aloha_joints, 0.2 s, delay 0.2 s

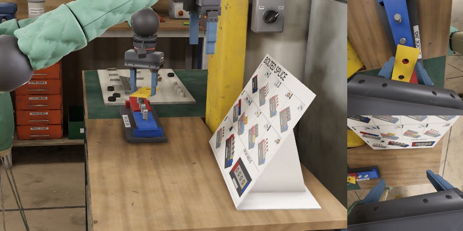R joints 162 73 -134 87 -74 116 -169, 605 -713 332, 0 0 -100, 0 -100 0, 110. L joints 107 1 -87 98 -73 90 -25, 567 -294 108, -2 -1 -100, -85 53 1, 54. Torso joints 478. Camera 164 -1978 581, 27 91 -30, 96 -28 3
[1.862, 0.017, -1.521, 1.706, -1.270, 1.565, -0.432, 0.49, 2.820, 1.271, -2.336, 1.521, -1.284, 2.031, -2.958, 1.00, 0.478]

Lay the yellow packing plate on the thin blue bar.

[1.914, -0.110, -1.551, 1.586, -1.242, 1.541, -0.135, 0.40, 2.820, 1.270, -2.336, 1.522, -1.283, 2.031, -2.957, 1.00, 0.478]
